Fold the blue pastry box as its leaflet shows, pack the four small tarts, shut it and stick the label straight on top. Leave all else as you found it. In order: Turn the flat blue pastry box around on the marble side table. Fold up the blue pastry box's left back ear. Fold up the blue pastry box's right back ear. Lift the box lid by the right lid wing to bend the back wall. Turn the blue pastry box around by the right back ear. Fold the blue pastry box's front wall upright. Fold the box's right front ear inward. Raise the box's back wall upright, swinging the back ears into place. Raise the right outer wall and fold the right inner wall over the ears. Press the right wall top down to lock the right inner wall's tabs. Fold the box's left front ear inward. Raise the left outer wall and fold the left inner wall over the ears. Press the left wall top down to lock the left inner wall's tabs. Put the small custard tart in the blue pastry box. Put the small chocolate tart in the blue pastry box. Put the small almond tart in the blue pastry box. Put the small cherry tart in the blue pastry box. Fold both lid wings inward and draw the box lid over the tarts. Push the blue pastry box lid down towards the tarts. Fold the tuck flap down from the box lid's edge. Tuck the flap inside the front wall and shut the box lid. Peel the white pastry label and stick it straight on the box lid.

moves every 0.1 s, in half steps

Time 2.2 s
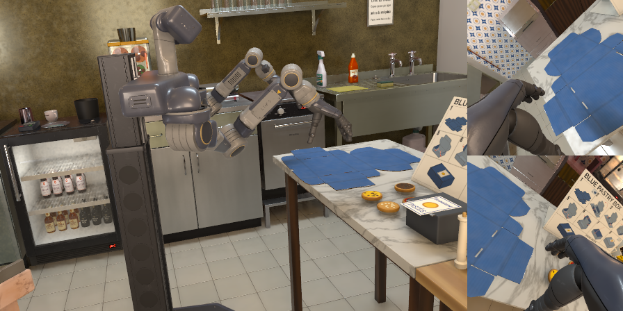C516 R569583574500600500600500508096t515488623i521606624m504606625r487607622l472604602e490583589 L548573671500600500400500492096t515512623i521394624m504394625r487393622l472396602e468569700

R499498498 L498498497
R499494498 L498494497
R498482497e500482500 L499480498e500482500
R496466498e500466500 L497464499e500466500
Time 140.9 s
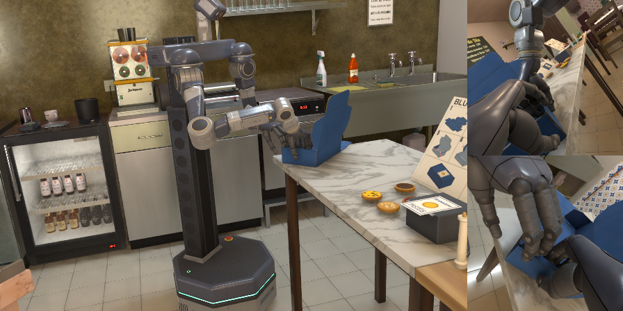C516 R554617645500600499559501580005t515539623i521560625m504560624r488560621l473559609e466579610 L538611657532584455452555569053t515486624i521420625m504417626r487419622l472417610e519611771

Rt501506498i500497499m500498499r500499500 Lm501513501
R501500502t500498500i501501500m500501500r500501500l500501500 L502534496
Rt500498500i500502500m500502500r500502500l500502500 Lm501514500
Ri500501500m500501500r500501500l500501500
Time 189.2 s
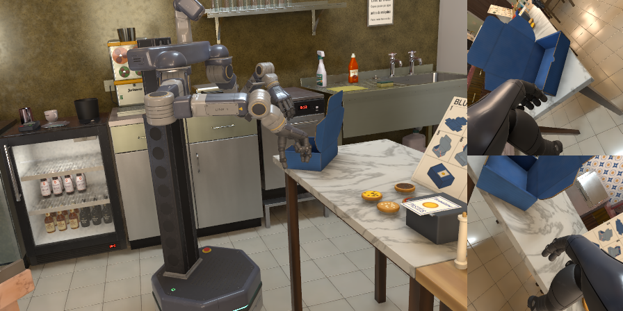C516 R542600572510599486582500558070t515505624i523590625m506590625r490540566l479539560e441546567 L547591713516598506468500595070t515496624i521411626m504410625r487410621l473410609e505589789

B498475520
B499489509
L502502508 B504495504
B511489508
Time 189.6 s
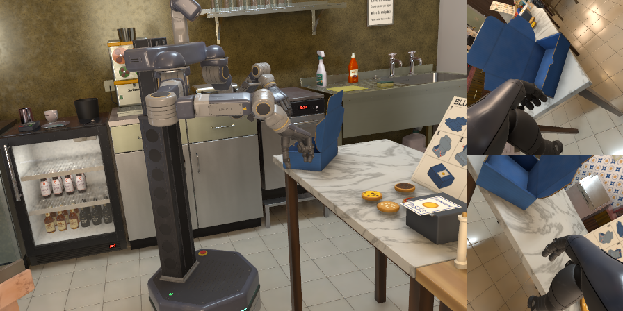C516 R545599571510598486580500560070t515505624i523590625m506590625r490540566l479539560e443546560 L545591713516598506465500594070t515496624i521411626m504410625r487410621l473410609e498589784

B520477516
B528467523
B534461527
B538456530
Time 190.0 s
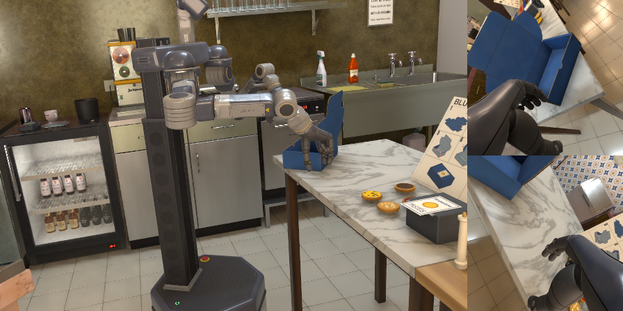C516 R561600560511599487575500566070t515505624i523590625m506590625r490540566l479539560e458546545 L551591701516598508458500591070t515496624i521411626m504410625r487410621l473410609e500589772

B540454532
B540455532
B538458530
B534462527
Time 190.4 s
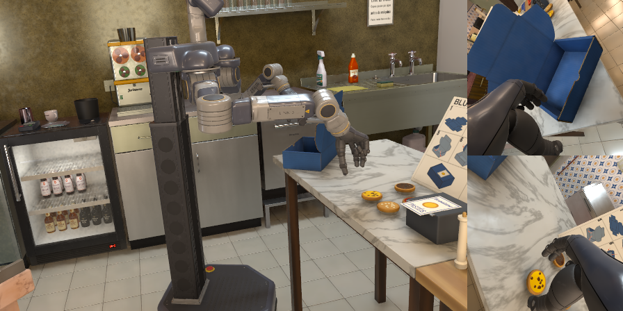C516 R581600549512599488569500572070t515505624i523590625m506590625r490540566l479539560e483546523 L559591689515598509450500587070t515496624i521411626m504410625r487410621l473410609e502589753

B528469523
B520477517
B512486510
hold
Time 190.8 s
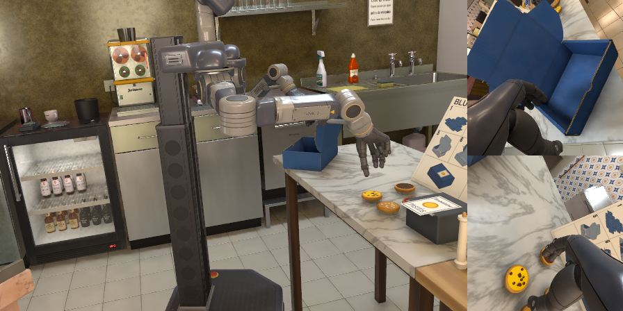C516 R595600543513599489565500576070t515505624i523590625m506590625r490540566l479539560e497546512 L565591681514598510446500584070t515496624i521411626m504410625r487410621l473410609e503589742

hold
hold
hold
hold
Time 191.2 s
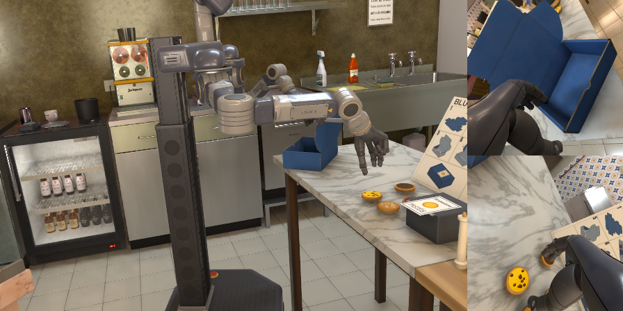C516 R594600544513598488565500576070t515505624i523590625m506590625r490540566l479539560e497546512 L564591683515598509446500584070t515496624i521411626m504410625r487410621l473410609e504589743

hold
hold
hold
R497512502500514500500
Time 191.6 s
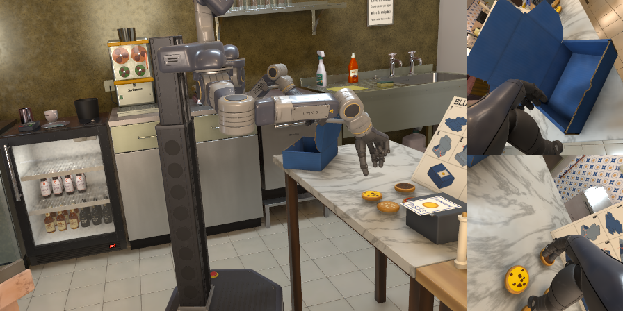C516 R594600544513599488567500575070t515505624i523590625m506590625r490540566l479539560e497546512 L565591682515598510446500584070t515496624i521411626m504410625r487410621l473410609e504589742

R498526501500528500500
R498532501499534498500
R497530502499532498500
R497516502499518498500e499488498
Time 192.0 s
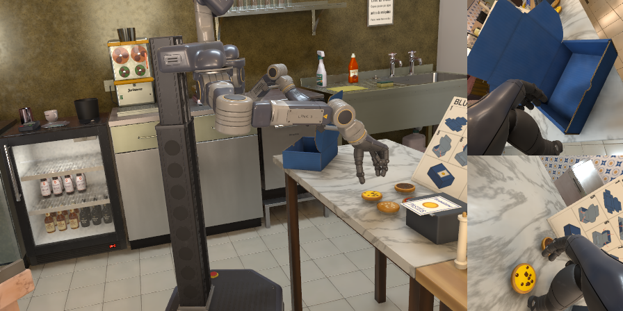C516 R594607544510598486582500557070t515505624i523590625m506590625r490540566l479539560e496546511 L565591682515598510446500584070t515496624i521411626m504410625r487410621l473410609e504589742

R498504501500506500500
R498498501
hold
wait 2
R497498502
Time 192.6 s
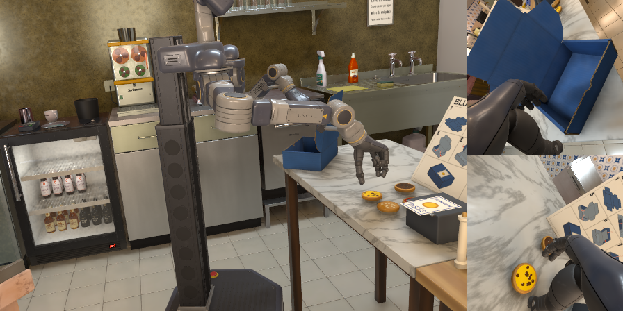C516 R594607544510598486582500557070t515505624i523590625m506590625r490540566l479539560e496544511 L565591682515598510446500584070t515496624i521411626m504410625r487410621l473410609e504589743

hold
hold
hold
R500530500i500499500m500499500
R503558501t500501500i500499500
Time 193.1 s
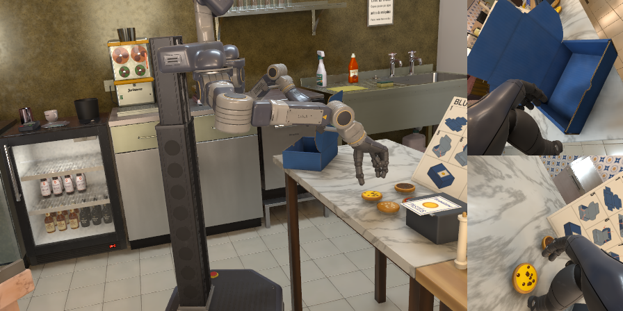C516 R594610544510598486582500557070t515505624i523589625m506590625r490540566l479539560e496546511 L565591682515598510446500584070t515496624i521411626m504410625r487410621l473410609e504589743

R503554501m500499500
R500538500
R498530501i500499500m500499500e505516504
R498528501e504508502
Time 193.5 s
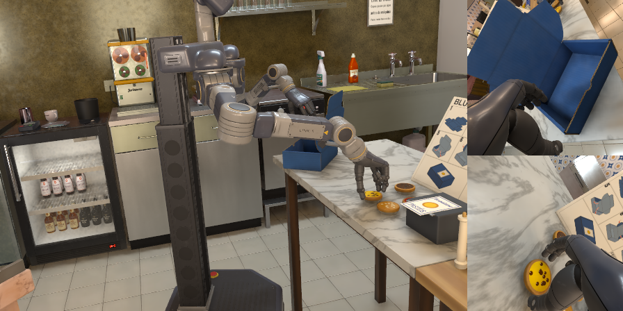C516 R594620544509599486582500557068t515505624i523589625m506589625r490540566l479539560e497552513 L565591682515598510446500584070t515496624i521411626m504410625r487410621l473410609e504589743

R498516501
hold
hold
Rt500505500i500496500m500496500
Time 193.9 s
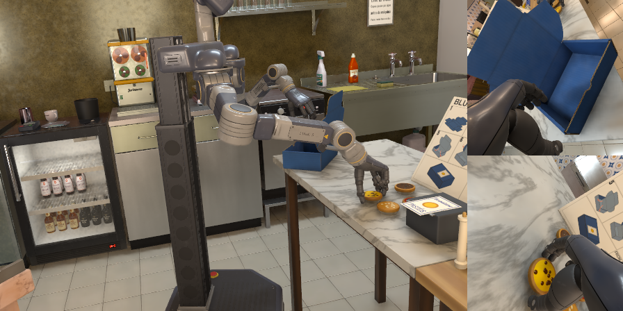C516 R594622544510598486582500557068t515506624i523588625m506588625r490540566l479539560e497553513 L565591682515598510446500584070t515496624i521411626m504410625r487410621l473410609e504589742

Rt500506500i500495500m500495500
Rt500506500i500495500m500495500
Rt500505500i500495500m500495500
Rt500504500i500495500m500495500
Rt500499500i500495500m501500500
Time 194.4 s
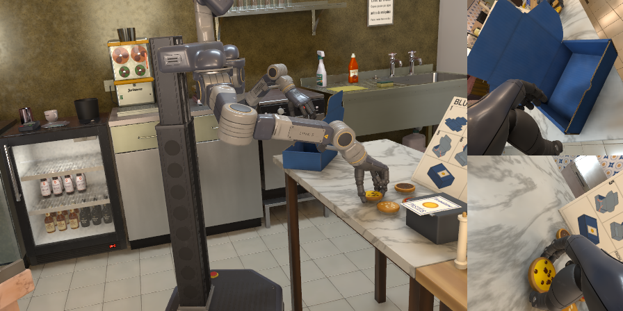C516 R594622544510598486582500557055t515511624i523581625m506582625r490540566l479539560e497553513 L565591682515598510446500584070t515496624i521411626m504410625r487410621l473410609e504589742

Rt500502500i501500500m501500500
Ri500501500r500500499l500501499
Rt500504500m500499500r500501498l500501498
hold
Ri500499500
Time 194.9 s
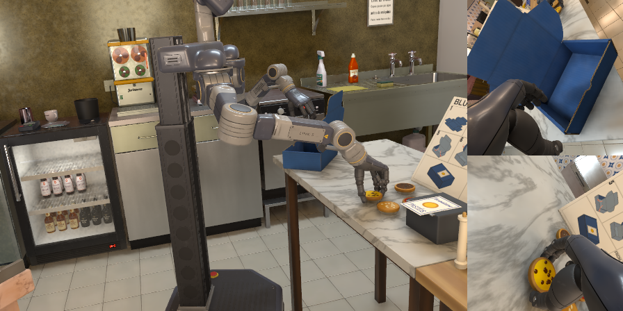C516 R594622544510598486582500557055t515512624i524581626m507582625r490541564l479540558e497553513 L565591682515598510446500584070t515496624i521411626m504410625r487410621l473410609e504589742

Rt500502500
hold
R498494501
R499474498
R499450498
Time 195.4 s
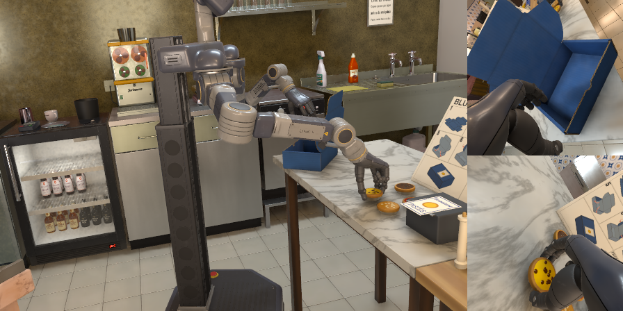C516 R595618544510599486582500557055t515512624i524581626m507582625r490541564l479540558e497552513 L565591682515598510446500584070t515496624i521411626m504410625r487410621l473410609e504589742

R495422503500498500500
R488402511e491448492
R478392522500494500500e486440492
R471390530500492500500m500498500r500500499e484440493
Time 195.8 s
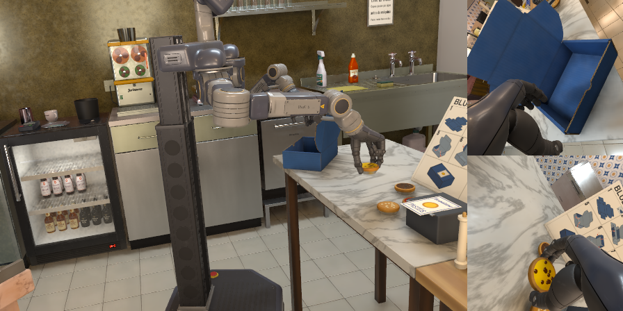C516 R591597547510598486580500559055t515512624i524581626m507582625r490541564l479540558e494541511 L565591682515598510446500584070t515496624i521411626m504410625r487410621l473410609e503589742

R469388534500492500500e485442497
R470388536500490500500e487442501
R470390536500490500500e488446502
R467392535501490502500i500499500m500499500e491450505
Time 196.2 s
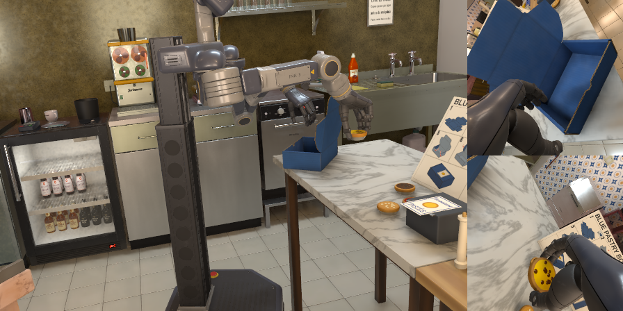C516 R585572555512598486576500565055t515512624i524581626m507582625r490541563l479540558e491528511 L565591682514598510446500584070t515496624i521411626m504410625r487410621l473410609e504589743

R467396539501490502500
R469410550500492500500e506482503
R468442578500492500500e529508502
R469476603501490502500e546514504
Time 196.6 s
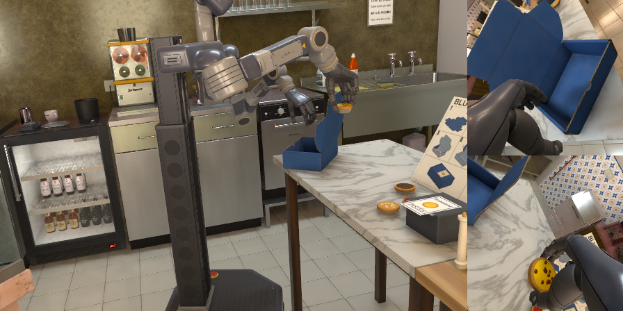C516 R578556569513598487571500570055t515512624i524581626m507582626r490541563l479540558e492524512 L565591682515598510446500584070t515496624i521411626m504410625r487410621l473410609e504589742

R470490614501490502500t500503500e561512509
R469490615500492500500e572518514
R467490616500492500500i500499500e586522522
R466490614502490499500e592512537
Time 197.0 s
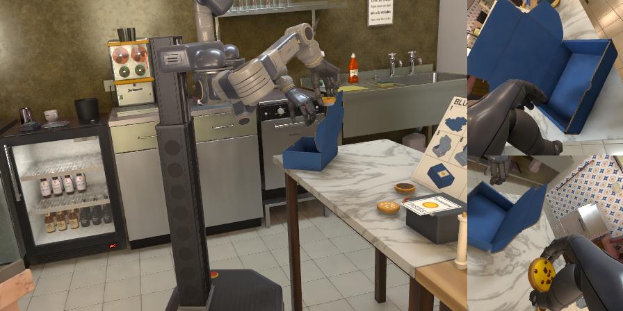C516 R571554594513598488566500575054t515512624i524581626m507582626r490541563l479540558e508527515 L565591682515598510446500584070t515496624i521411626m504410625r487410621l473410609e504589742

R466488614502490499500e595506545
R466488614500490500500
R467490616501492502500
R470498609501492502500
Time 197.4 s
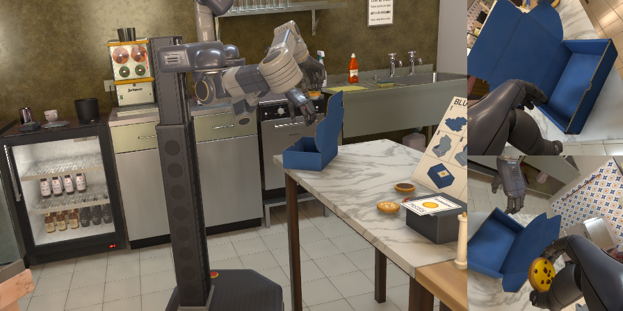C516 R564552620513599489561500579054t515512624i524581626m507582626r490541563l479540558e528523527 L565591682515598510446500584070t515496624i521411626m504410625r487410621l473410609e504589742

R483534583502490499500e552486555
R498576554502490499500e534518531
R508600534502490499500
R510610526502490499500
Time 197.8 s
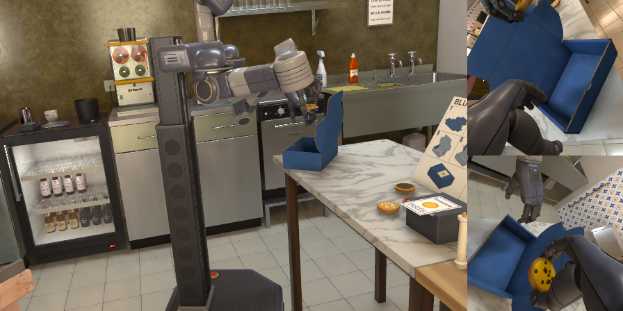C516 R565569632515598490555500584054t515513624i524581626m507582626r490541563l479540558e538525536 L565591682515598510446500584070t515496624i521411626m504410625r487410621l473410609e504589742

R510614526502492499500e522562518
R511616528500492500500e521560520
R512616530500490500500e517566522
R510612526502490499500e512568521
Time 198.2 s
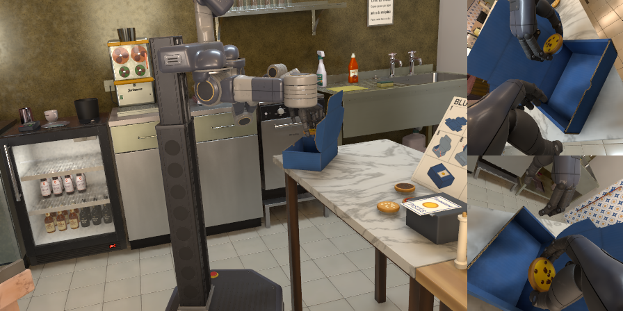C516 R567595639515599491549501587054t515513624i524581626m507582626r490541563l479540558e543538541 L565591682515598509446500584070t515496624i521411626m504410625r487410621l473410609e504589742

R506602515
R501592502
R498582497
R498572497e491544505
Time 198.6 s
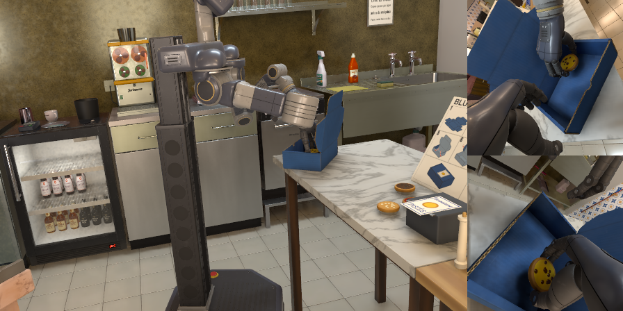C516 R568615640515599492548500588054t515513624i524581626m507582626r490541563l479540558e543552543 L565591682515598509446500584070t515496624i521411626m504410625r487410621l473410609e504589742

R499554498
R497534499
R499514498
Rt500501500
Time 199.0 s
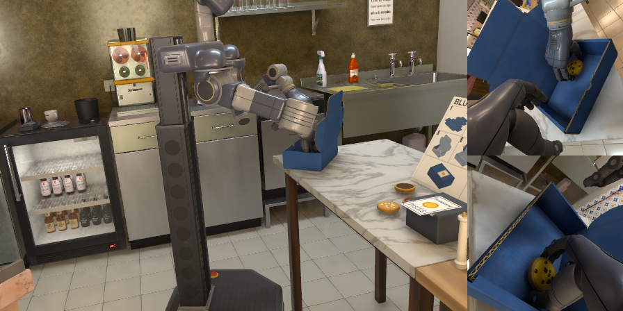C516 R568621640515599492548500588054t515513624i524581626m507582626r490541563l479540558e541557544 L565591682515598509446500584070t515496624i521411626m504410625r487410621l473410609e504589742

R499500498
Rt500499500i500501500m500501500
Rt500498500i500503500m500503500
Rt500496500i500504500m500504500
Rt500495500i500505500m500505500
R497498499i500504500r500500501l500500501
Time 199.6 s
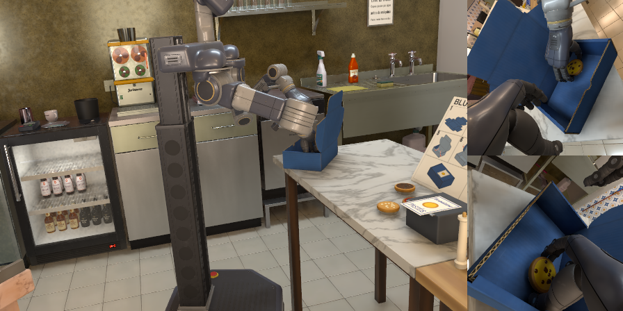C516 R568621640515599492548500588063t515508624i524586626m507587626r490541563l479540558e541557544 L565591682515598509446500584070t515496624i521411626m504410625r487410621l473410609e504589742

Rt500497500r500500502
Rl500500501
Rr500500502l500500501
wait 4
R498500497
hold
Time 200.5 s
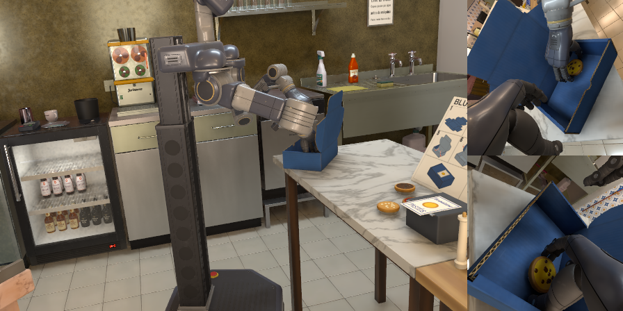C516 R568621640515598492548500588067t515506624i524587626m507588626r490541566l479540559e541557544 L565591682515598509446500584070t515496624i521411626m504410625r487410621l473410609e504589742

hold
hold
R497468499
R496432500t500498500i500502500m500501500
R492402502e514436501
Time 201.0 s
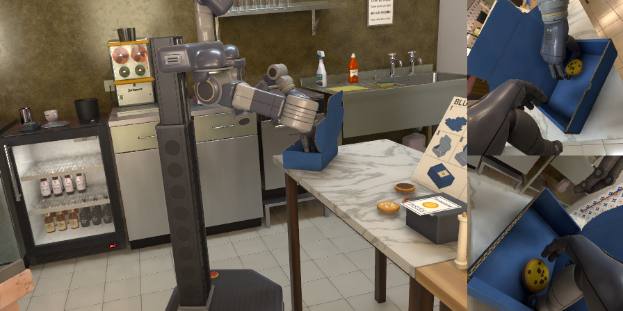C516 R568614640515598492548500588067t515506624i524588626m507588626r490541566l479540559e542553543 L565591682515598509446500584070t515496624i521411626m504410625r487410621l473410609e504589742

R485384502e512426498
R478384482500506500500e497428483
R473392456500512500500e480434465
R473394440500516500500e463436455
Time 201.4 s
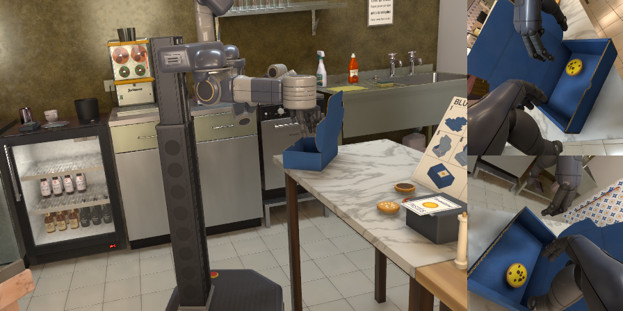C516 R564589636515598491552499586070t515504624i524589626m507589626r490541566l479540559e541538539 L565591682514599509446500584070t515496624i521411626m504410625r487410621l473410609e504589742

R472396435500516500500e454442452
R470398434498516501500e449444455
R471396436498516501500e445448456
R471396436501516502500e447470463
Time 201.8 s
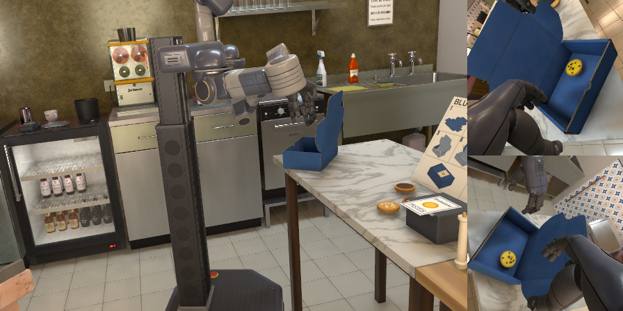C516 R558566622515598489562499579070t515504624i524589626m507589626r490541566l479540559e530525528 L565591682515598509446500584070t515496624i521411626m504410625r487410621l473410609e504589742

R477404435501516502500e461500472
R505448433498516501500
R538498433498516501500
R564536434501518502500
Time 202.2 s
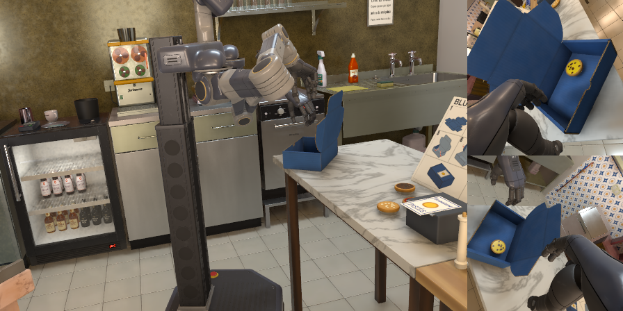C516 R559555607513598488571500571070t515504624i524589626m507589626r490541566l479540559e521528521 L565591682515598509446500584070t515496624i521411626m504410625r487410621l473410609e504589742

R577558433500518500500
R580566431500516500500e470550480
R579566432499516498500
R579566432499516498500
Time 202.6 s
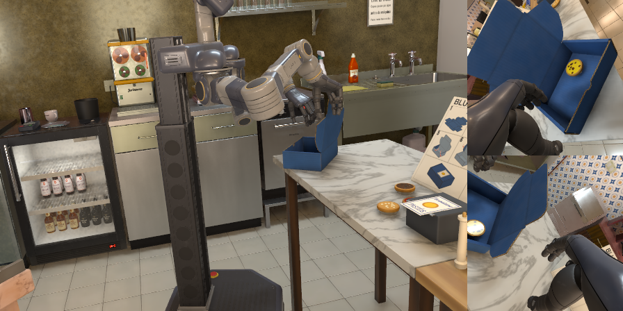C516 R576569592510599486579500561070t515504624i524589626m507589626r490541566l479540559e514539517 L565591682515598509446500584070t515496624i521411626m504410625r487410621l473410609e504589742

R581566433499516498500
R581568433501516497500e495538503
R581568433501516497500e501532506
R580566431499518498500e507530508
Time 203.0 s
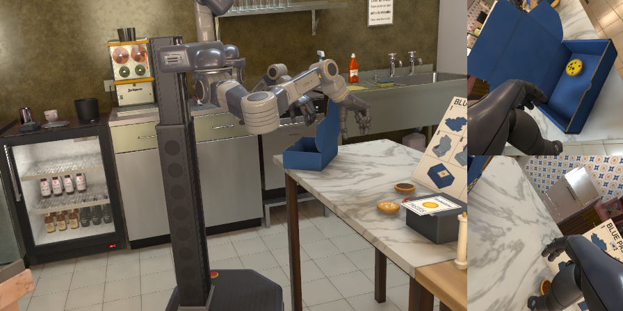C516 R594584577508599485586500551070t515504624i524589626m507589626r490541566l479540559e513548517 L565591682515598510446500584070t515496624i521411626m504410625r487410621l473410609e504589742

R580566434499518498500
R581566433499516498500
R581568433499516498500
R581566433499516498500e533522525
